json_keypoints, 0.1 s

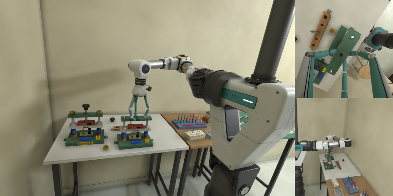R 259 -426 164, 1 -2 -100, 0 100 -2, 37, tips 0 -34 199, 16 13 198, -15 12 198. Base. Camera 445 305 515, -30 -91 -28, -96 28 10
{"arm": {"points": [258.1, -423.7, 284.2, 258.8, -454.3, 164.7, 258.7, -397.3, 163.8], "thumb": [0.0, -34.4, 199.5], "index": [16.5, 12.5, 197.5], "middle": [-15.1, 12.4, 197.6]}, "base": [0.0, 0.0, 0.000]}

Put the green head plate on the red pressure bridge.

{"arm": {"points": [257.9, -423.5, 281.7, 258.7, -447.5, 162.1, 258.6, -403.9, 161.3], "thumb": [0.0, -35.5, 199.5], "index": [17.5, 12.5, 197.5], "middle": [-16.1, 12.4, 197.6]}, "base": [0.1, 0.1, 0.000]}
